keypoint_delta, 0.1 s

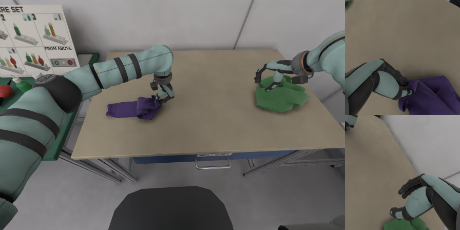R 326 349 366, 0 100 0, -39 0 92, 33, tips 12 17 104, 18 62 105, 4 62 106. L -54 462 374, -57 82 -6, -81 -57 -10, 0, tips 13 -28 105, 18 -39 105, 4 -38 105. Base. Head -3 49. Camera 631, 0 83 55, 100 -1 0

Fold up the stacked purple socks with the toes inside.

R500500500502500496498500504t500500500i500500500m500500500 Lt500496497i500493500m499488500 E500501
